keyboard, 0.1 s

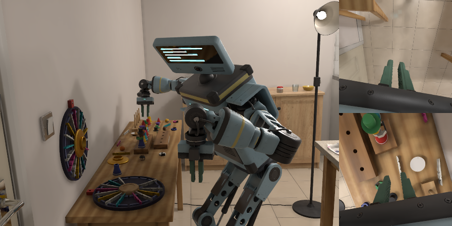R -190 538 2297, -4 95 -29, -99 1 17, 24. L 68 465 1056, 0 100 0, 97 0 -24, 13. Base. Camera 678, -1 23 97, 100 5 0

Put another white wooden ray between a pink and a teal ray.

R> a3 f22
